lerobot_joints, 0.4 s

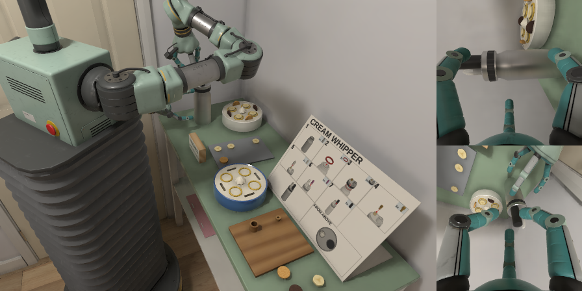R joints 92 33 -68 119 -143 129 162, 478 -111 337, 32 8 -95, 54 81 25, 39, tips 0 -27 146, 24 13 147, -24 14 147. L joints 16 15 -52 113 -16 -44 89, 519 -53 147, 86 -49 -10, -33 -40 -86, 130, tips 0 73 146, 63 -36 146, -64 -37 147. Torso joints 469. Base. Camera -393 -762 813, 67 40 -62, 52 -85 1
{"right_j1.pos": 91.8, "right_j2.pos": 32.5, "right_j3.pos": -68.4, "right_j4.pos": 118.8, "right_j5.pos": -142.9, "right_j6.pos": 129.3, "right_j7.pos": 162.0, "right_grip.pos": 27, "right_thumb_x.pos": 0.0, "right_thumb_y.pos": -27.5, "right_thumb_z.pos": 146.3, "right_index_x.pos": 23.7, "right_index_y.pos": 13.2, "right_index_z.pos": 146.7, "right_middle_x.pos": -23.6, "right_middle_y.pos": 14.1, "right_middle_z.pos": 146.6, "left_j1.pos": 16.1, "left_j2.pos": 14.8, "left_j3.pos": -51.6, "left_j4.pos": 112.7, "left_j5.pos": -16.0, "left_j6.pos": -43.6, "left_j7.pos": 88.5, "left_grip.pos": 92, "left_thumb_x.pos": 0.0, "left_thumb_y.pos": 73.0, "left_thumb_z.pos": 146.4, "left_index_x.pos": 63.3, "left_index_y.pos": -36.3, "left_index_z.pos": 146.3, "left_middle_x.pos": -63.6, "left_middle_y.pos": -36.5, "left_middle_z.pos": 146.7, "t1.pos": 469.0, "forward.pos": 0.0, "left.pos": 0.0, "turn_left.pos": 0.0}

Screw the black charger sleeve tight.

{"done": true}
